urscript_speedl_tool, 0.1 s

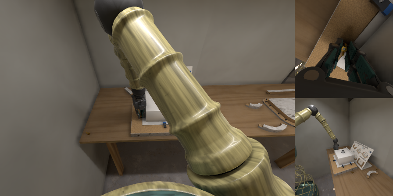R -52 691 608, 0 100 0, 93 0 36, 17. Base. Head -19 41. Camera 1608, 0 66 75, 100 0 0

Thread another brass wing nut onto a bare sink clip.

speedl(in_tool([-0.002, -0.005, -0.067, 0.00, 0.00, -0.26]), a=5)
rq_move(216)
set_base([0.000, 0.000, 0.00])
set_head([0.00, 0.00])
